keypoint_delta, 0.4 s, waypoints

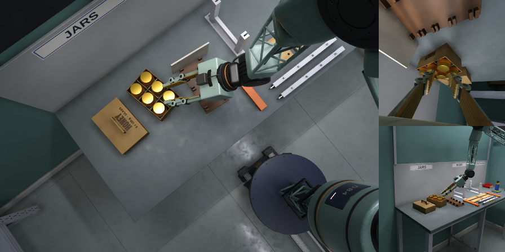R -65 974 221, -75 65 -6, 9 1 -100, 50. Camera 1104, 0 99 10, 100 0 0

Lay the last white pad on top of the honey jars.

R569460657507507413530506473
